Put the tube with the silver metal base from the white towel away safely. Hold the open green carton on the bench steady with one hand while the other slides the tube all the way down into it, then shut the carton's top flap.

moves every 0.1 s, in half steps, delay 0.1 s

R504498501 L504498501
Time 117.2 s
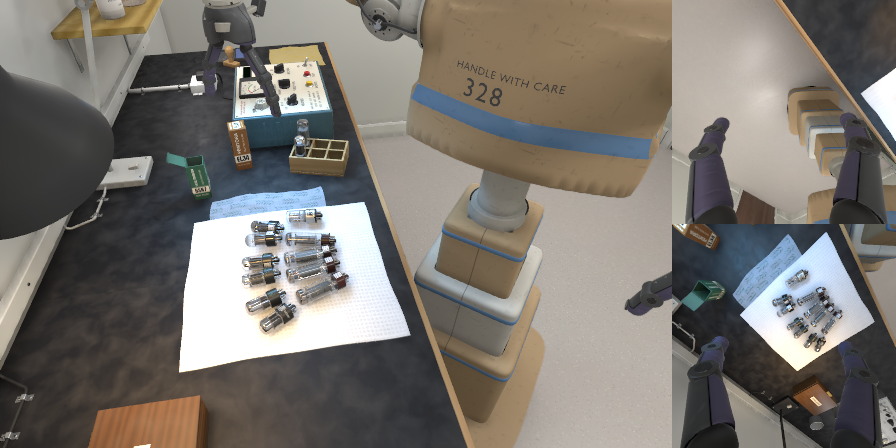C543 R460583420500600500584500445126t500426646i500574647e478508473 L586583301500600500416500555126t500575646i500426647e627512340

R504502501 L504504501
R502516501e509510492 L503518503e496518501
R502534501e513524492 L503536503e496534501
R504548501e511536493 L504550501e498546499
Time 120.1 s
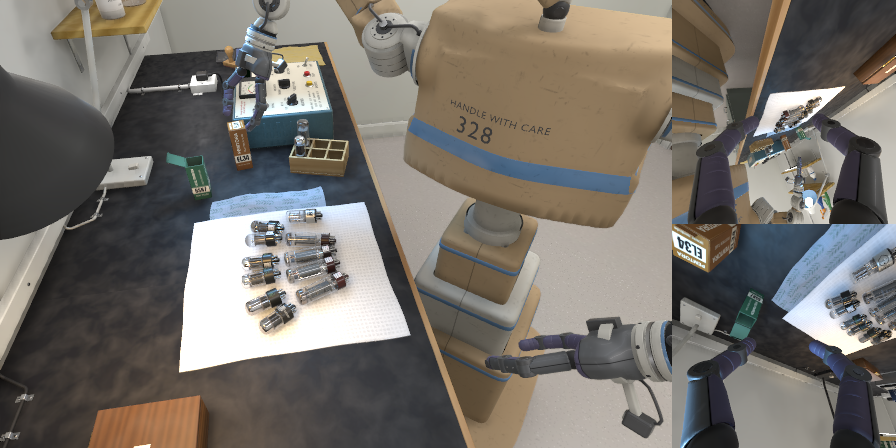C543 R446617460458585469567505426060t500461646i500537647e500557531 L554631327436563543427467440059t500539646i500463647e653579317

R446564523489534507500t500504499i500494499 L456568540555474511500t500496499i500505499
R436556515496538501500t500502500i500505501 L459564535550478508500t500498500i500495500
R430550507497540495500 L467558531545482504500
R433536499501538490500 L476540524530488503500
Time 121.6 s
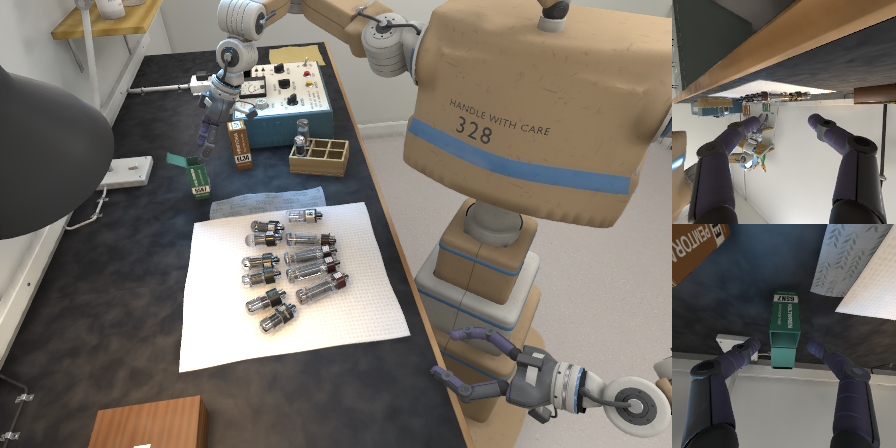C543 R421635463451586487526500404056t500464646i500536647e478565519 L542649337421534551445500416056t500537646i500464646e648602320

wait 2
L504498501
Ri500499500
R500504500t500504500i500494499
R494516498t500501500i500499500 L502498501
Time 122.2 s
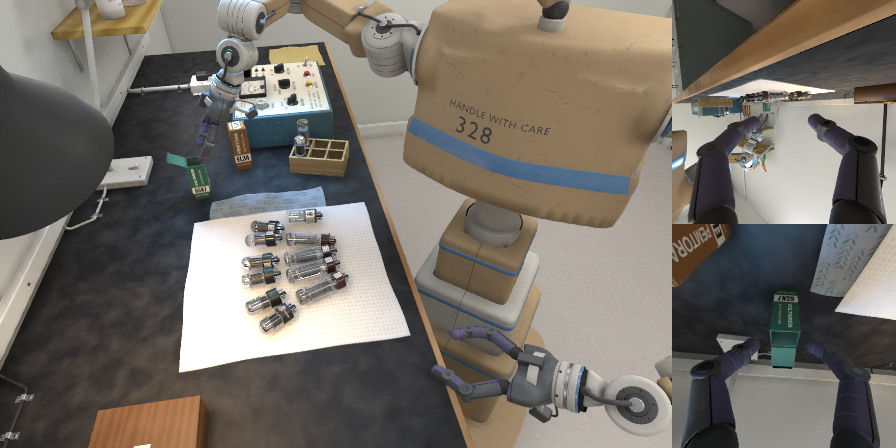C543 R421635463451586487526500404055t500464646i500536647e478565519 L542649337421534551445500416056t500537646i500464646e649602320

R485530495
R479540493500502500500
R481536494
R489524496
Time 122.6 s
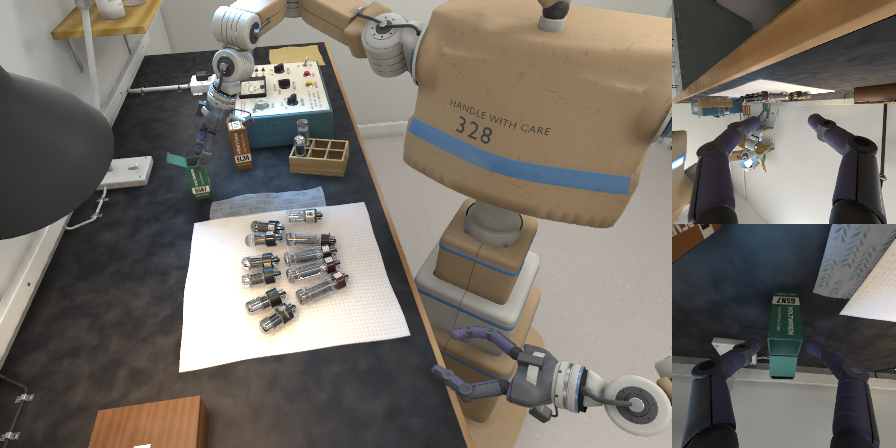C543 R418643462452587487525500403053t500465646i500534647e475568517 L542649337421535551445500416056t500537646i500464646e649602320

R496510499
hold
hold
Rt500505500i500495500
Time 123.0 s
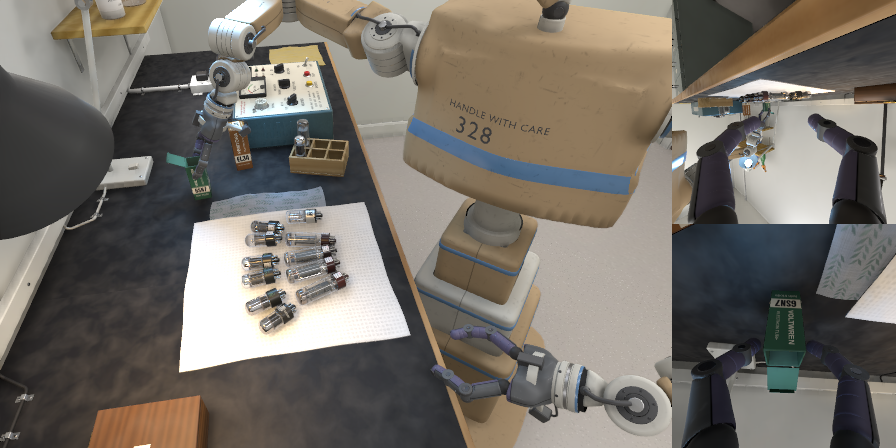C543 R416645461451587487525500403053t500465646i500534647e474568516 L542649337421534551445500416056t500537646i500464646e649602320

hold
Rt500505500i500495500
Rt500505500i500495500
Rt500505500i500495500
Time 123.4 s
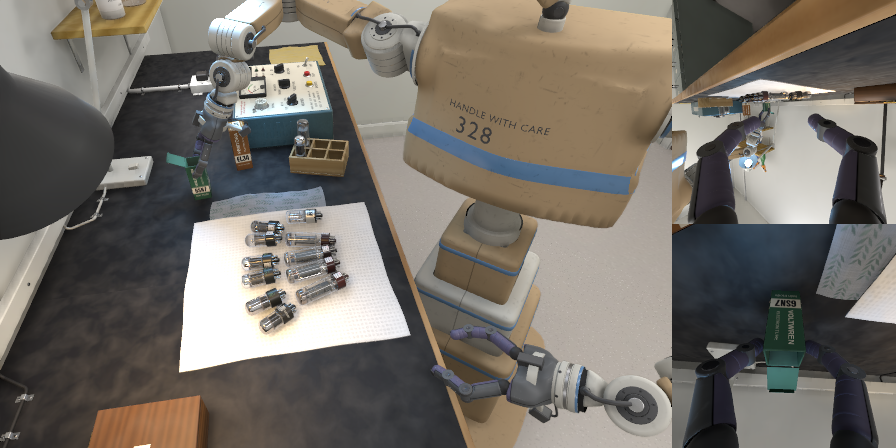C543 R416645461451587487525500403042t500471646i500529647e474568516 L542649337421534551445500416056t500537646i500464646e649602320

Rt500505500i500495500
Rt500501500i500498500
Rt500504499i500493498
Rt500505498i500491497
Rt500506498i500490497
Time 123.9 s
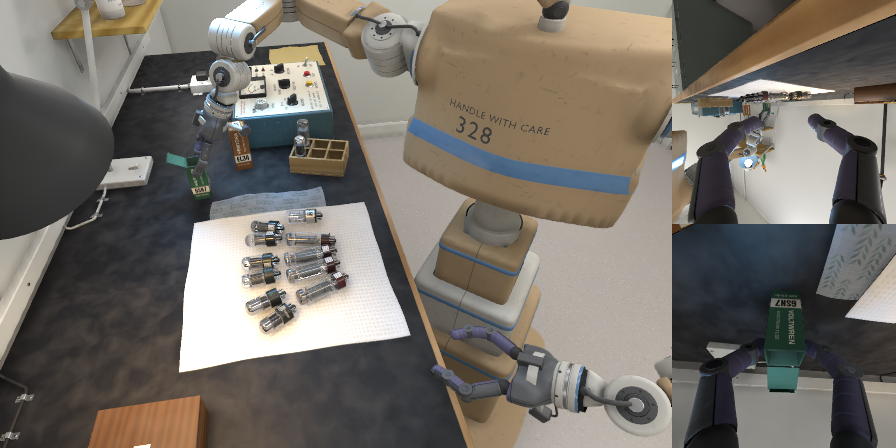C543 R416645461451586487525500403037t500473646i500527647e474568516 L542649337421534551445500416056t500537646i500464646e649602320

Ri500491498
Rt500506499
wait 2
R504488495498500499500
R507476485497498501500
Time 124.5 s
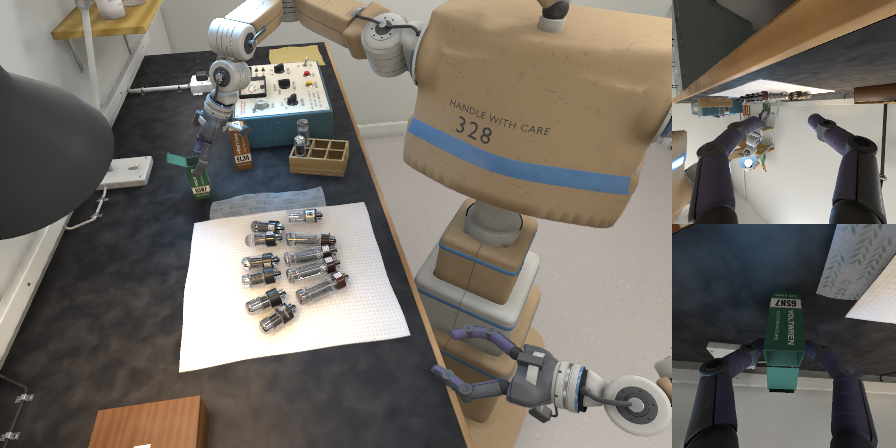C543 R416645461452587487525500403036t500473646i500526646e474568516 L542649337421534551445500416056t500537646i500464646e649602320

R515466461495494503500
R523462436492490504500
R531460416488484505500
R538460401486482506500
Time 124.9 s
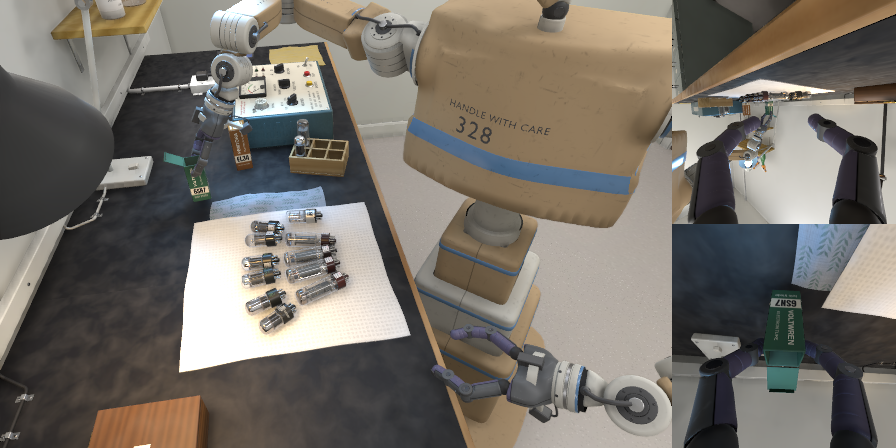C543 R420638448451584479533495406036t500473646i500526646e472570513 L542649337421534551445500416056t500537646i500464646e649602320

R541462400484480503500
R546464397485480501500
R551468399485478501500
R555470400487478500500
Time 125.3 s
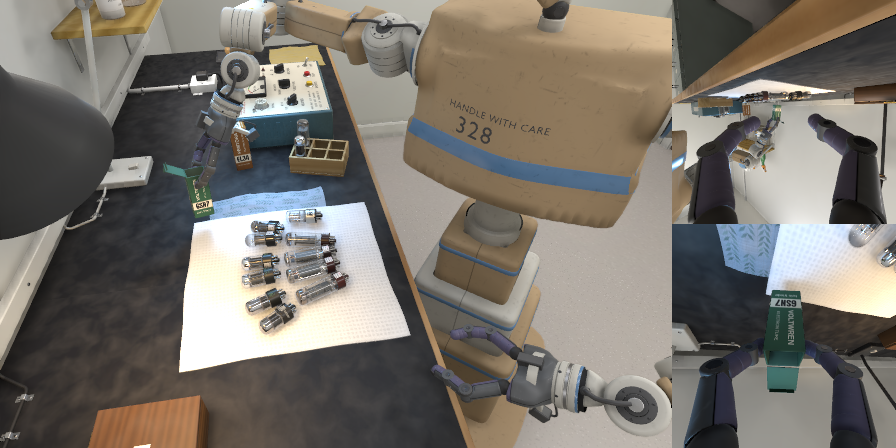C543 R429631427453580463546486412036t500473646i500526646e465575505 L542649337421534551445500416056t500537646i500464646e649602320

R561470402487478500500
R567472404488478498500e466524428 Le498498499
R569474409489478496500e471504428
R572474412490478497500e476488425
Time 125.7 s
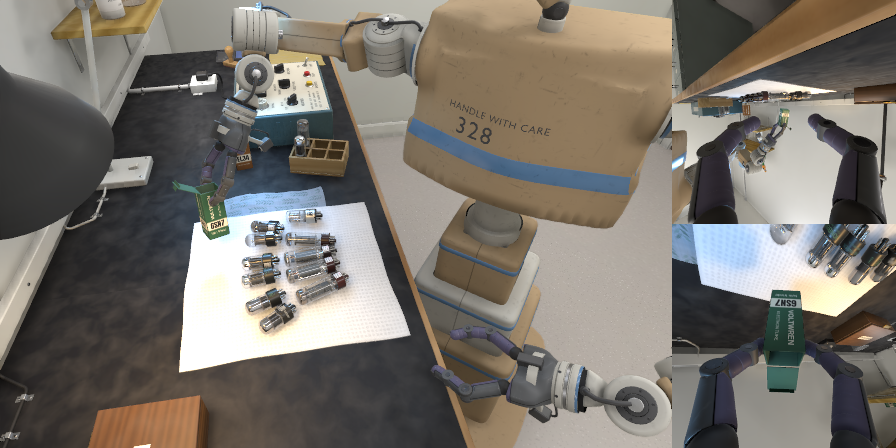C543 R442625406461577450559479422036t500473646i500526646e458580490 L542649337421535551445500416056t500537646i500464646e649602320

R579478416494478498500e480480420 Le496498499
R585480420497478497500e483474415 Le494500498
R590484422497480497500e490468406
R592486424499482497500e495462404
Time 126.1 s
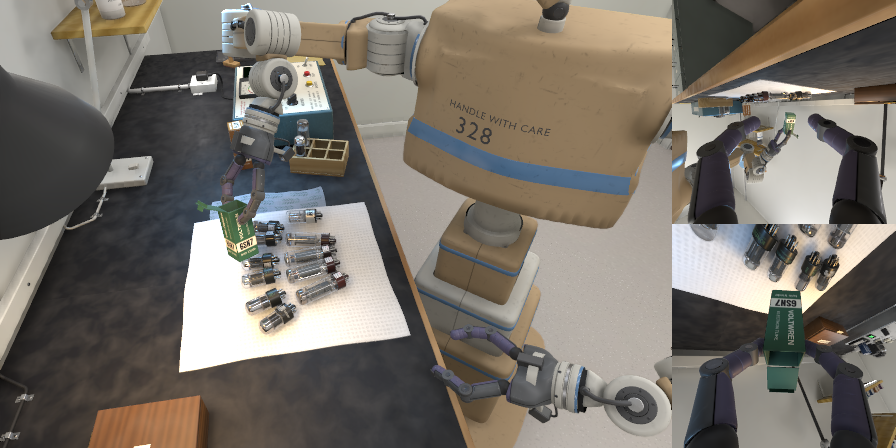C543 R459622389471576442569475432036t500473646i500526646e454575473 L542649337421534551445500416056t500537646i500464646e649601320

R597492428501482498500e508446397
R599496433505484497500e520436393
R602502436506486500500e532432388
R602504438508486501500e549430388
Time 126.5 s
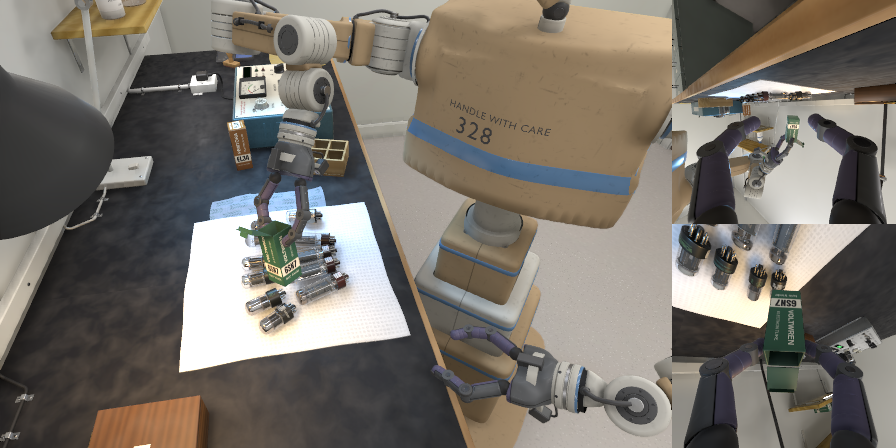C543 R480622374478578441576476440036t500473646i500526646e458562450 L542649337421534551445500416056t500537646i500464646e649601320

R603510441510488503500e567430385
R606514444511490504500e587428385
R605520448513492504500e602440392
R605524448513492506500e610466395
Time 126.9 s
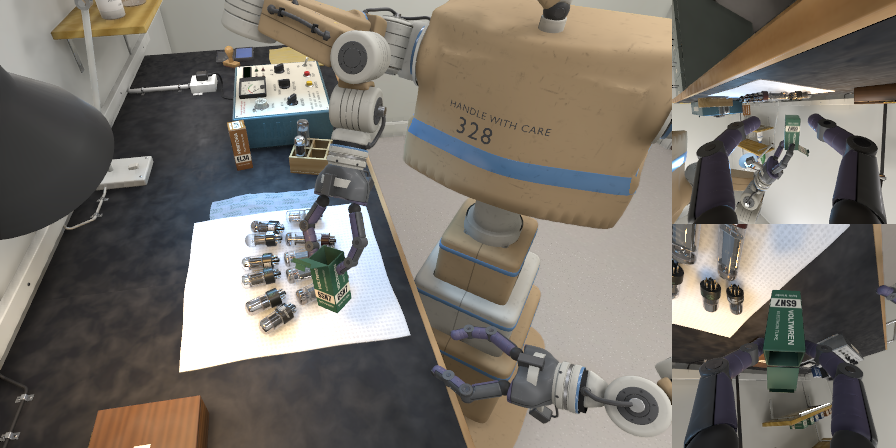C543 R501625361479582447581483443036t500473646i500526646e476547426 L542649337421534551445500416056t500537646i500464646e649601320

R605530448514494509500e613494398
R602538451516496509500e622502409
R589542459514496509500e614512427
R569540468510496507500e593524446
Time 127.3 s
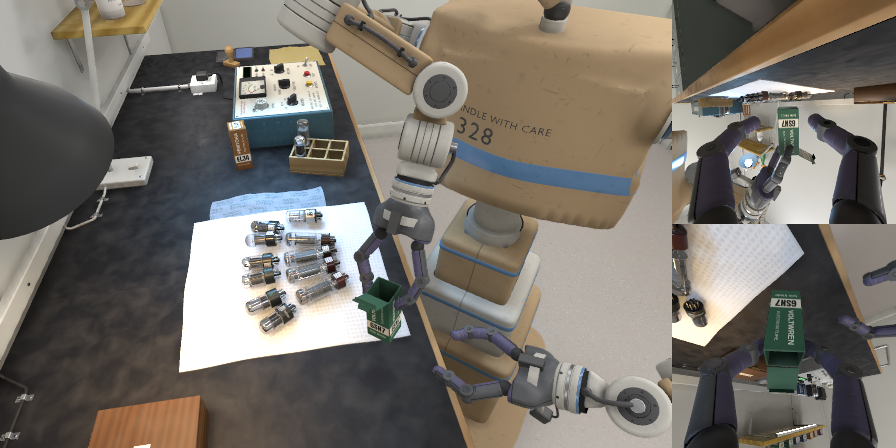C543 R521633351475586455583495445036t500473646i500526646e501546407 L542649337421534551445500416056t500537646i500464646e649601320

R544536481506498506500
R521526492
R509518499
R501510503500500500500
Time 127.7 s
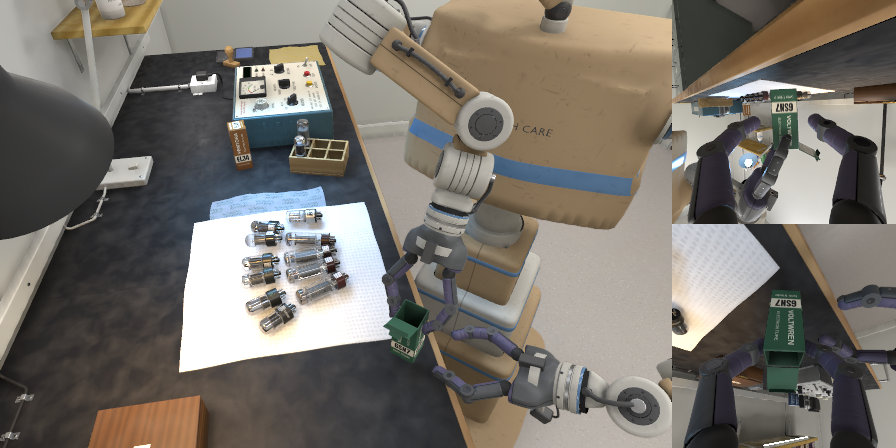C543 R527640347473587458584500445036t500473646i500526646e510550402 L542649337421534551445500416056t500537646i500464646e649601320

hold
hold
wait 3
R496498505
hold
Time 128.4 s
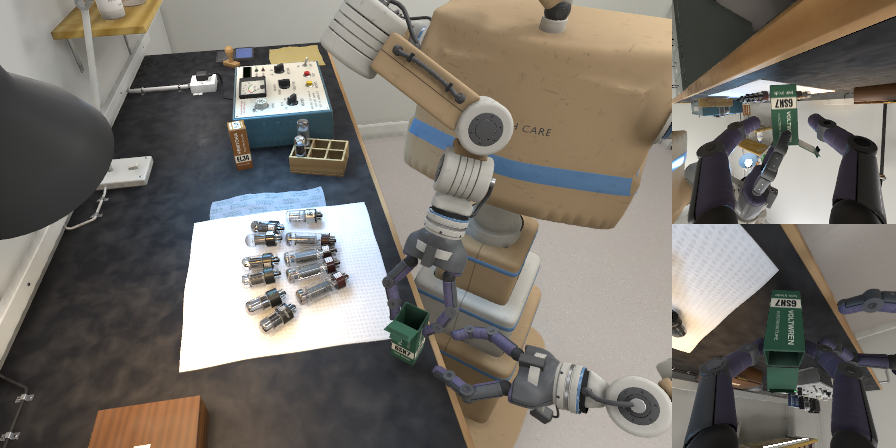C543 R527641348473587458584500445036t500473646i500526646e510551402 L542649337421534551445500416056t500537646i500464646e649601320

hold
hold
R501506504497500501500 L491500510t500498500i500503500
R501514504495498503500 L480504517t500494499i500508499
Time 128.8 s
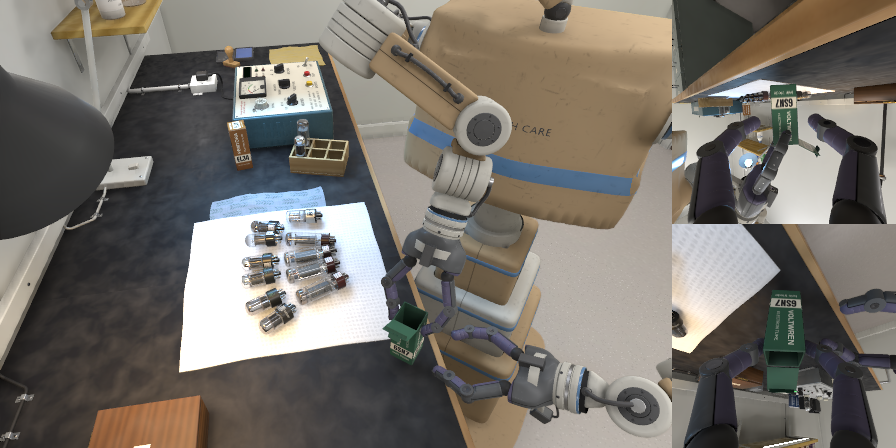C543 R527641348472586458584500445036t500473646i500526646e510551402 L541649338421534551445500416055t500536646i500464646e648602320

R501516504 L467510523t500498500i500503500
R499514502497500501500 L459512529i500499500
R499510502 L456514532i500497501
R501506503 L457514530
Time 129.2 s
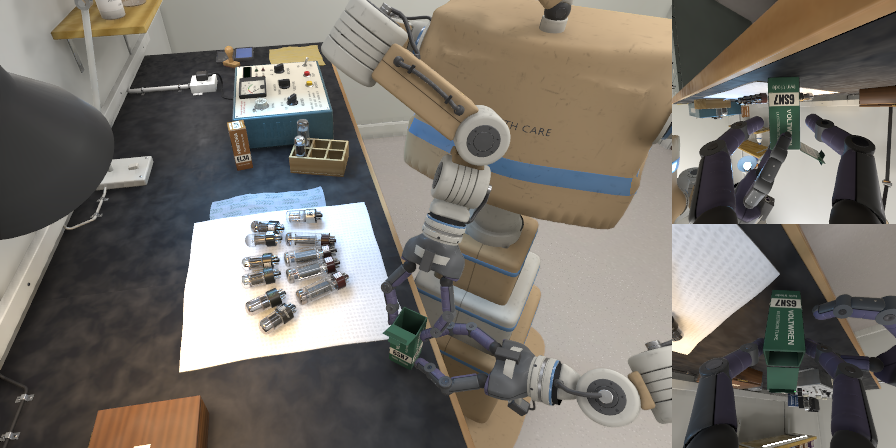C543 R527645348472585456584500445036t500473646i500526646e510554400 L534652343421534552445500416050t500534646i500467646e641605321

R501502504 L465510524500500500500
L475506519
L486502512
hold
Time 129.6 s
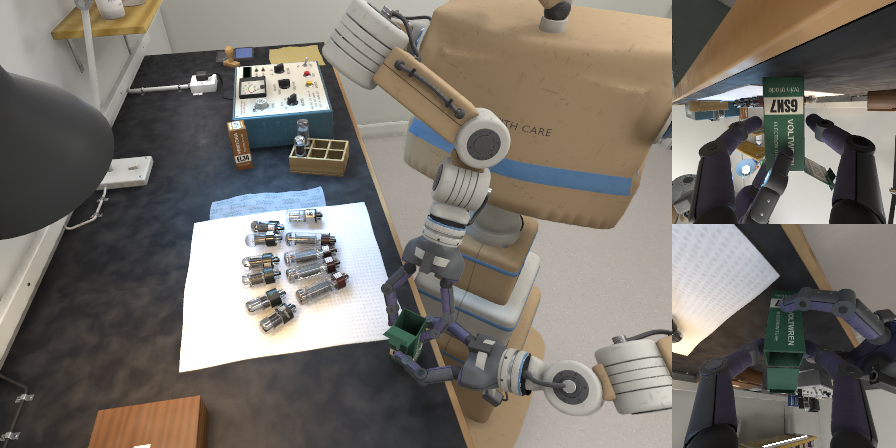C543 R527645348472585456584500445036t500473646i500526646e510554400 L528654346422534552445500417052t500534646i500466647e635607323

hold
Lt500495500i500505500
hold
Lt500495500i500505500
Lt500495500i500505500
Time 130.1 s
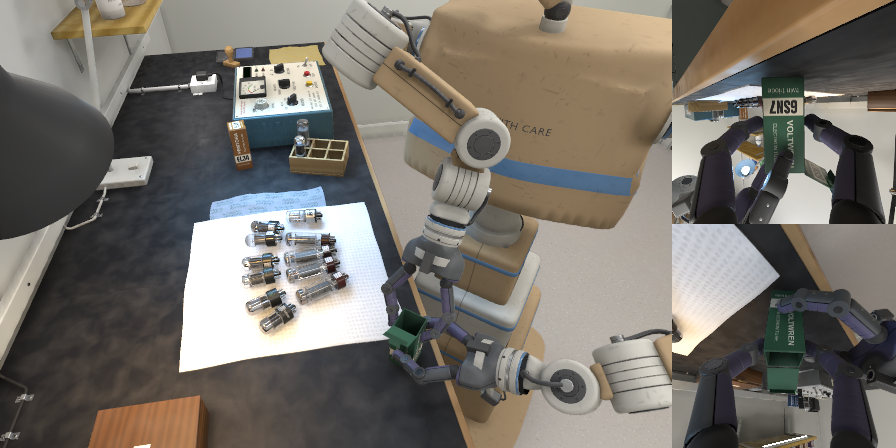C543 R527645348472585456584500445036t500473646i500526646e510554400 L528654346421534552445500416044t500530646i500470647e635607323

Lt500495500i500506500
Lt500499500i500505500
Lt500498499i500503499
Lt500494498i500508497
Lt500493498i500508497
Li500508498
hold
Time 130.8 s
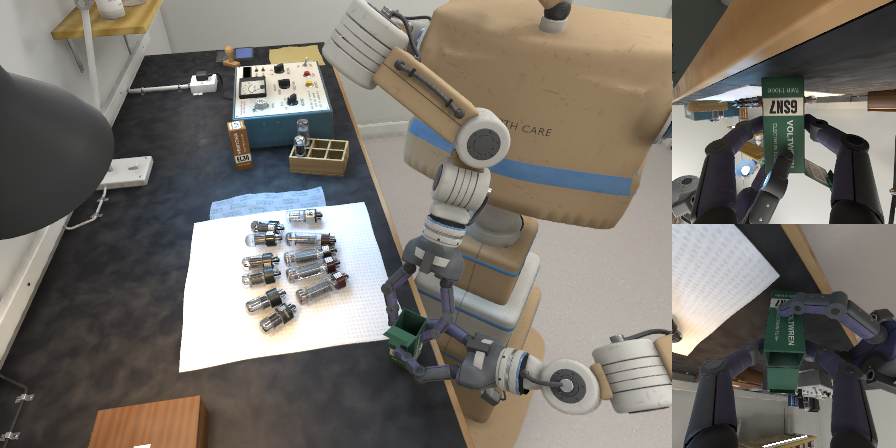C543 R527645348472585456584500445036t500474646i500526646e510554400 L528654346421534552445500416037t500527646i500473646e635607323

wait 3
L499498504
hold
hold
Rt500505499i500494499
Rt500502500i500498500
Rt500499500i500501500
Rt500496500i500503500
Rt500495500i500505500
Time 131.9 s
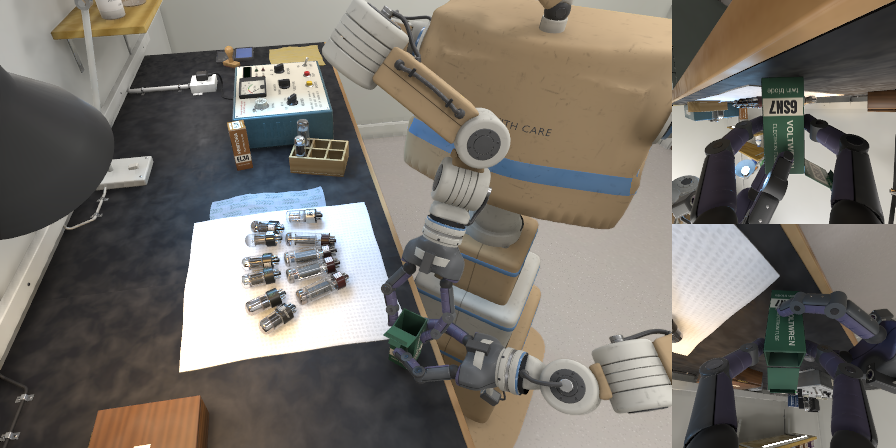C543 R527645348472585456584500446039t500473646i500528647e510554400 L528654346421534552445500416037t500527646i500474646e635607323

R499498502t500493500i500507500
Rt500495500i500504500
hold
hold
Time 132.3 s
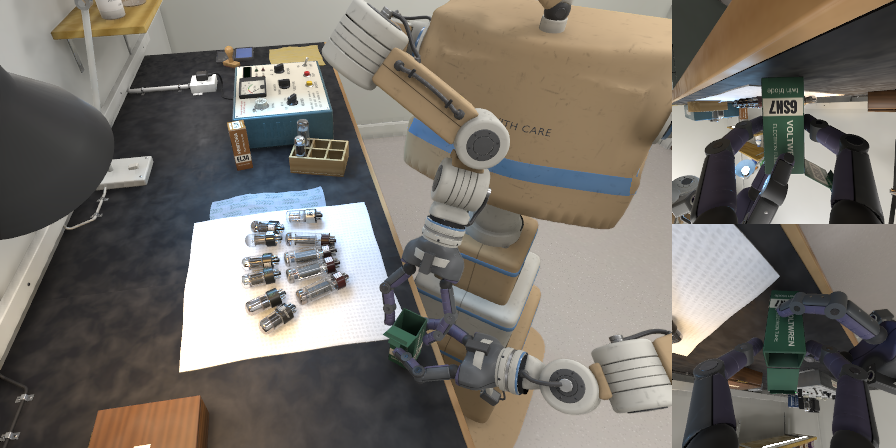C543 R527646348472585456584500445052t500465646i500534647e510554400 L528654346421534552445500416037t500527646i500474646e635607323

hold
R501494503
R501484503
R499470504
R499446504 L501500504
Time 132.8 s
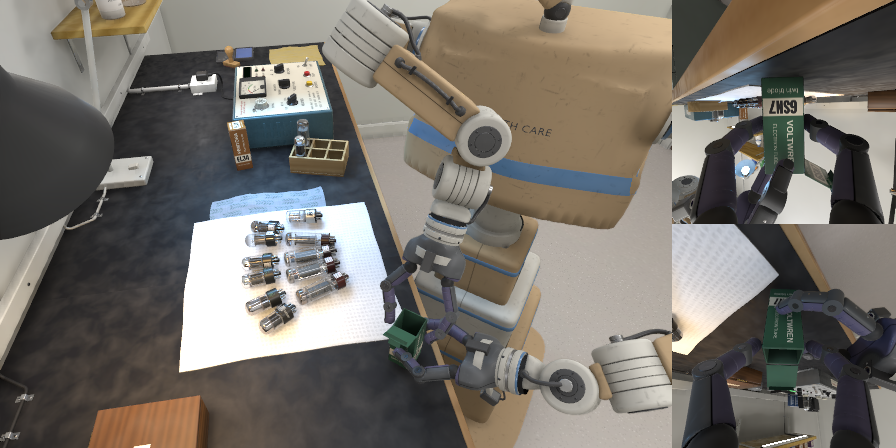C543 R527643348472585456584500446052t500465646i500534647e510552401 L528654346421534552445500416037t500527646i500474646e635607323

R498426506t500504500i500496500
R490420518501504498500i500495499e492444531
R478434535503510497500i500497500e492438539
R463460557508518496500t500503499i500495499e487444542
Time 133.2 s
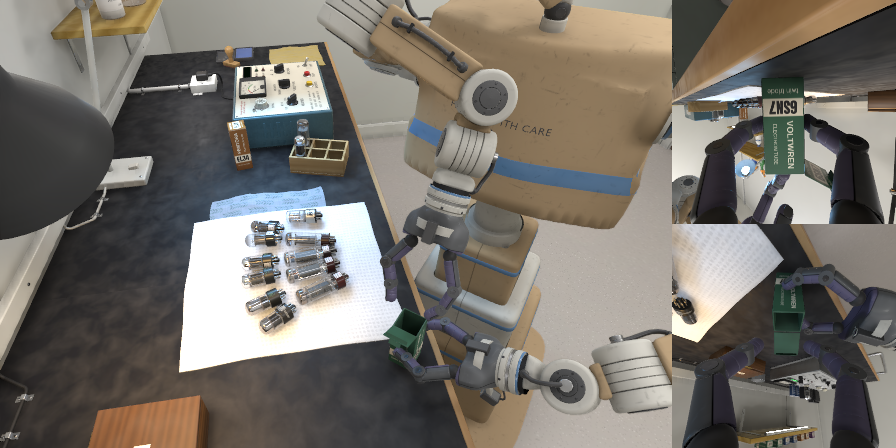C543 R525628351471586457582499443044t500469646i500530646e508541407 L528655346421534552445500416037t500527646i500474646e635607323

R452488577510524495500t500501500i500500501e475458538 L499500502
R445500587511528493500i500501500e459474535
R441504592511528491500e447486535
R440506594513528492500i500501500
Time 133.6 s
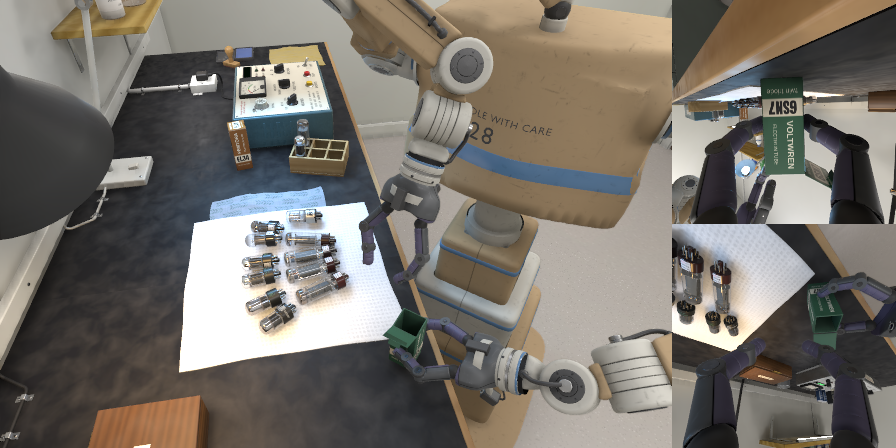C543 R514627368469590469570500429043t500470646i500530646e501534416 L528655347421534552445500416037t500527646i500474646e635607323

R441506592513528494500
R440506594513530494500
R441506592513530492500
R441506592513528492500e442502555
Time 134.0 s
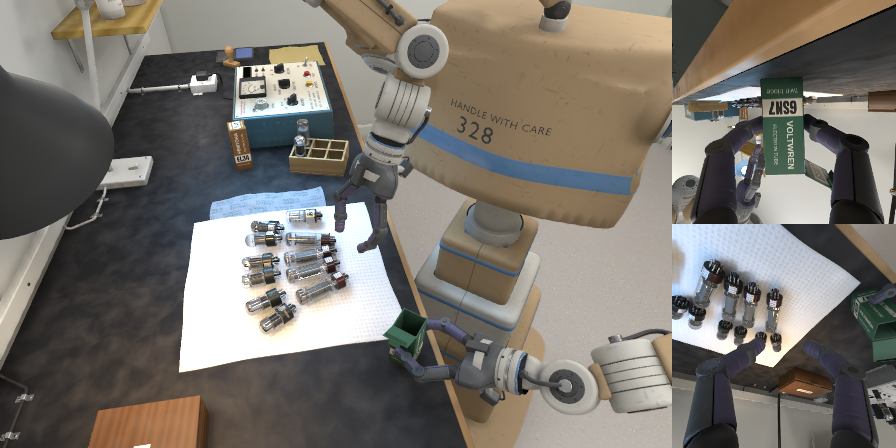C543 R502629388469594482555502416044t500470646i500530647e488533425 L528655347421534552445500416037t500527646i500473646e635607323

R441506590513528494500
R441504590513528494500
R441504590513528494500e452504571
R443504593513528494500e460500578
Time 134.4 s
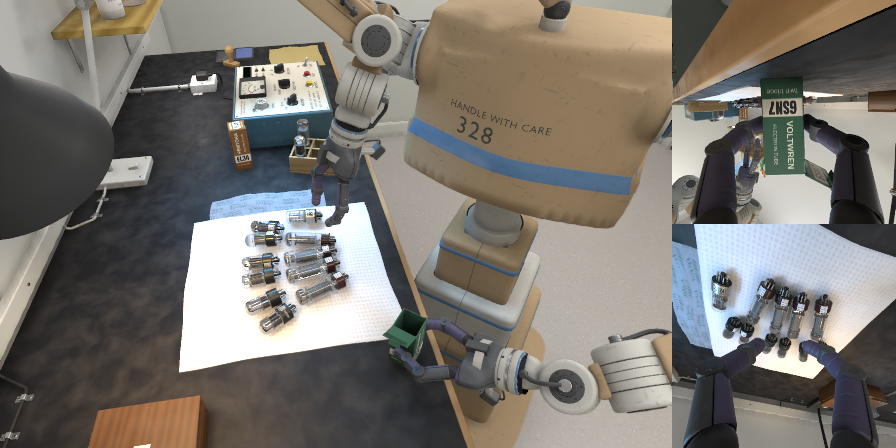C543 R490630407472596496537507407044t500470646i500530647e476534440 L528655347421534552445500416036t500526646i500473646e635607323

R443504591513528494500e462508580
R442504589513528494500e457522583
R443508587513528494500e458532579
R453522575511526493500e465538556
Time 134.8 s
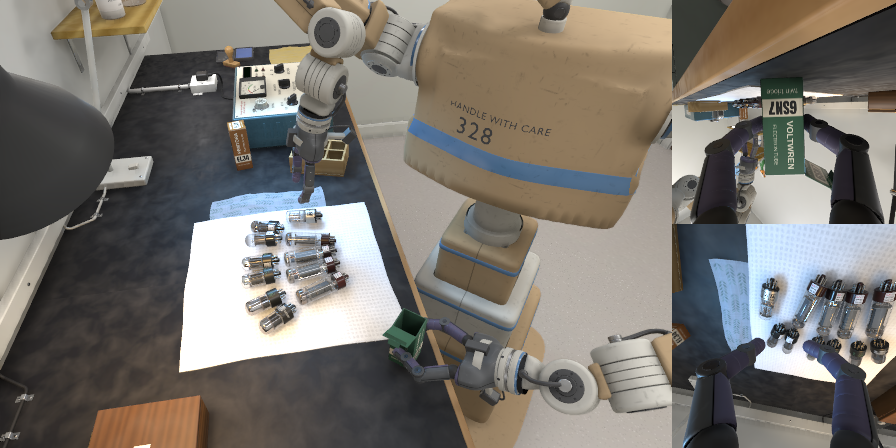C543 R478632425478597509519513403044t500470646i500530647e468538458 L528655347422534552445500416036t500526646i500473646e635607323

R464540560510526495500
R479562533509522497500
R492574512509516497500
R499560502505510497500
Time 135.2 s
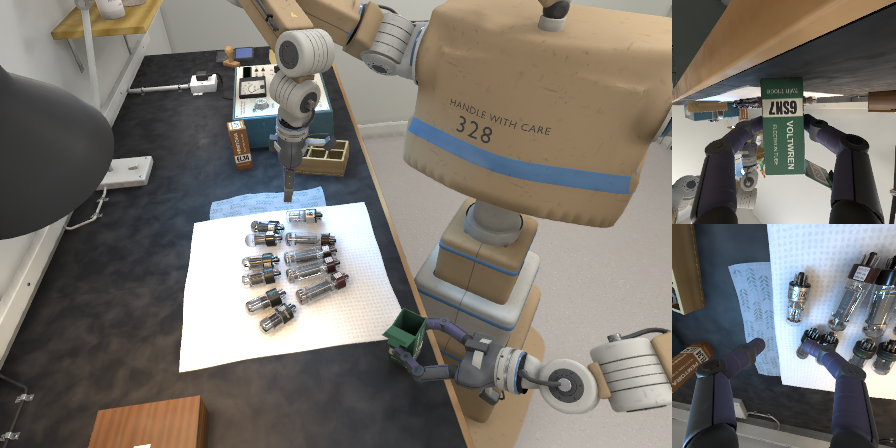C543 R472644434485597519504520402044t500470646i500530647e462548459 L527655347422534552445500416036t500526646i500473646e635607323

R502540501503506499500
R502522501500504500500
R502512501
hold
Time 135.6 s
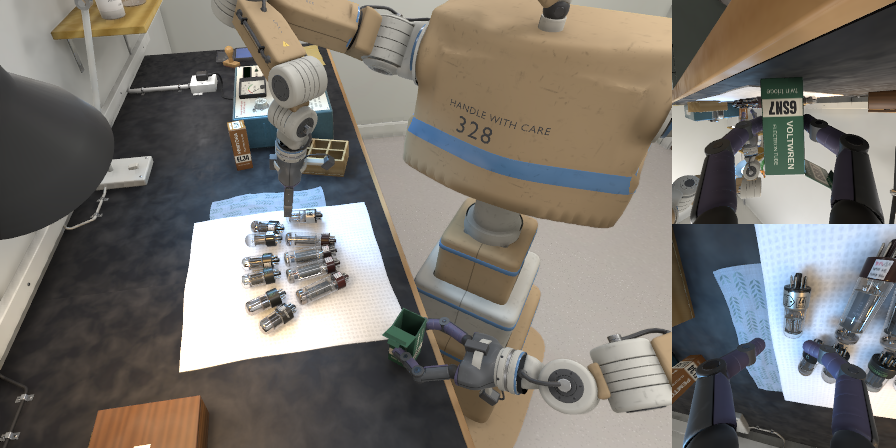C543 R472651434486597521501521402044t500470646i500530647e460552456 L527655347422534552445500416036t500526646i500473646e635607323

hold
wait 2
R504498499
R505498497
hold
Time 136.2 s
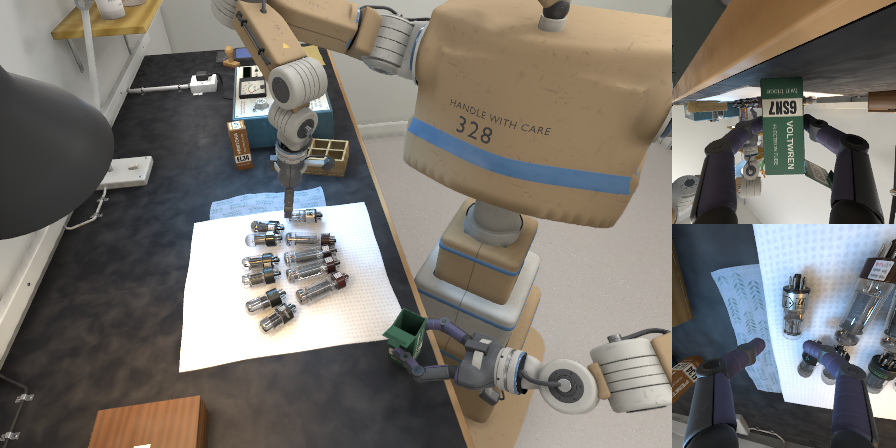C543 R473651433486597520501521402044t500470646i500530647e460552456 L527655347421534552445500416036t500526646i500473646e635607323

hold
hold
R503506497497500501500
R504516493495502503500
R504528495496502501500t500501500i500498500
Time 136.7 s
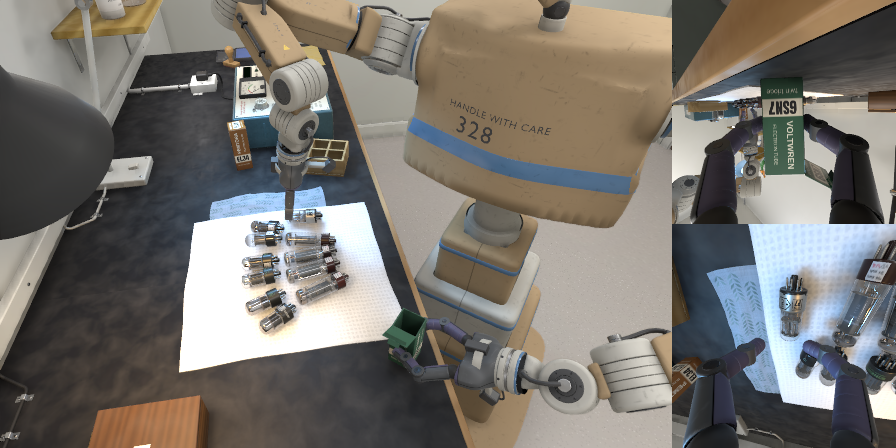C543 R473653432486597519500519402044t500470646i500530647e460553454 L527655347421534552445500416036t500526646i500473646e635607323

R503534499496500501500t500503500i500497500
R503532503t500501500i500498500
R503524503
R503512503t500501500i500498500
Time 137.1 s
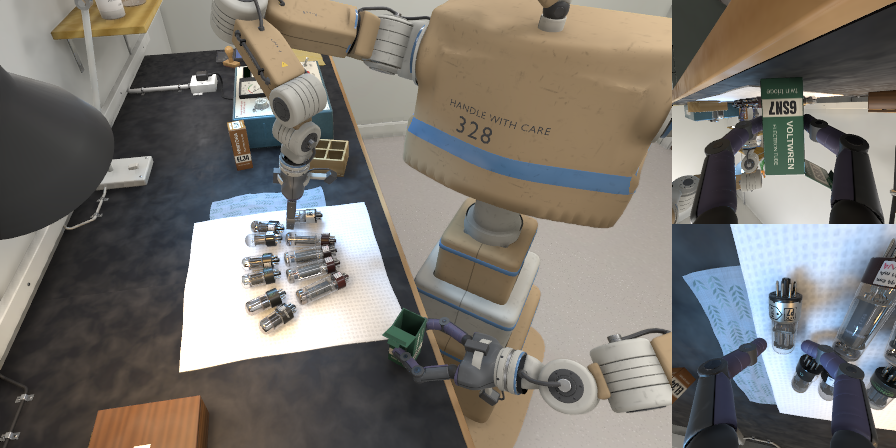C543 R473660432485597517500517402040t500471646i500528647e459558453 L527655347422534552445500416036t500526646i500473646e635607323

Ri500499500
hold
Rt500505500i500495500
hold
Rt500502500i500499500
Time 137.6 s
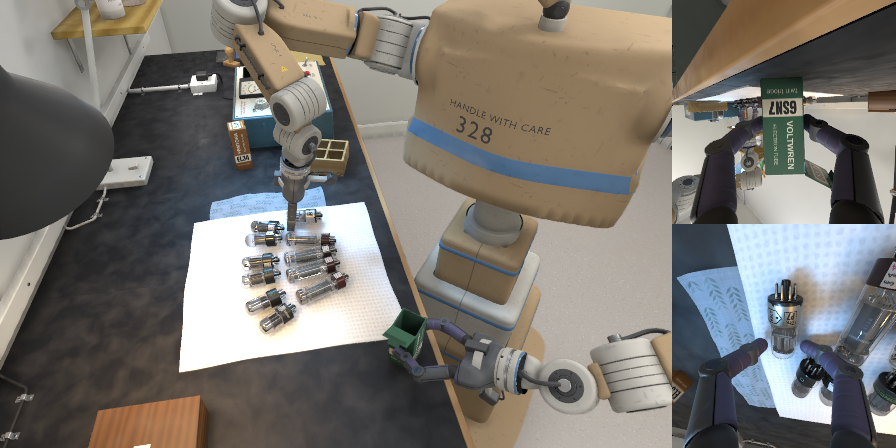C543 R473661432485597517500517401033t500475646i500525647e458558453 L527655347421534552445500416036t500526646i500473646e635607323

Rt500501500i500498500
Ri500499500
Rt500501500i500498500
Rt500501500
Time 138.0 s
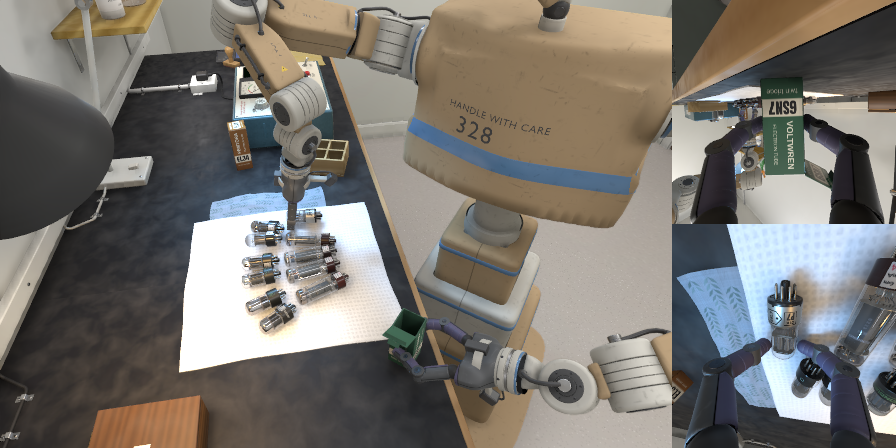C543 R473661432485597517500517401029t500477646i500523646e458558453 L527655347421534552445500416036t500526646i500473646e635607323

Rt500501500
Ri500498500
Rt500501500
hold
R502496501t500502500
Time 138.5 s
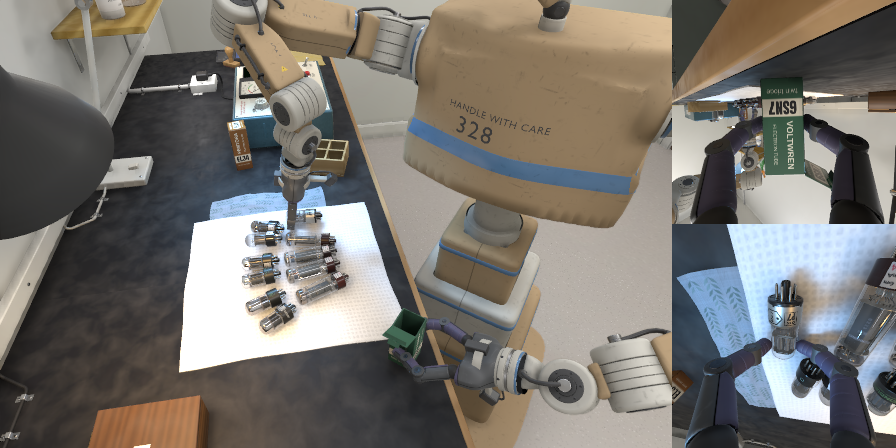C543 R473661432485597517500517401028t500477646i500522647e458558453 L527655347421534552445500416036t500526646i500473646e635607323

R501486498
R501474496
R502464494
R502460494
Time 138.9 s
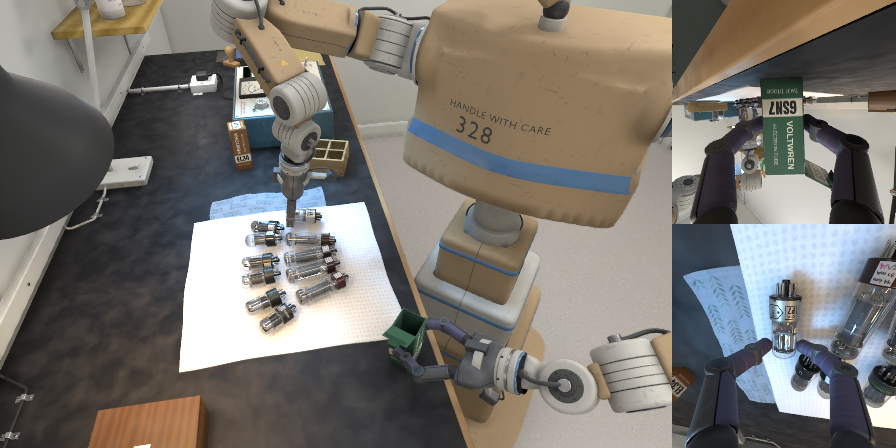C543 R473656432485597517500517401027t500478646i500522647e459556454 L527655347422534552445500416036t500526646i500473646e635607323

R504458495t500501499
R503462497
R501468496i500498499
R501474496
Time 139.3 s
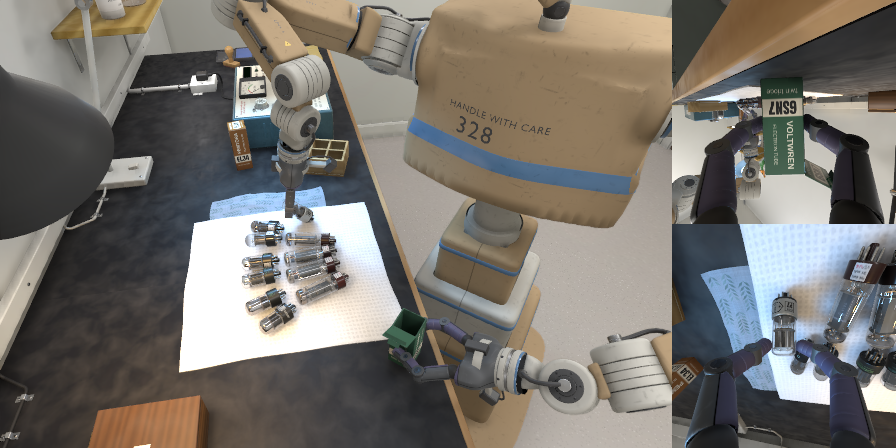C543 R473649430485598517500517401027t500478646i500522647e460551456 L527655347421534552445500416036t500526646i500473646e635607323

R503478497t500501500
R503482499
R503488499
R502494501
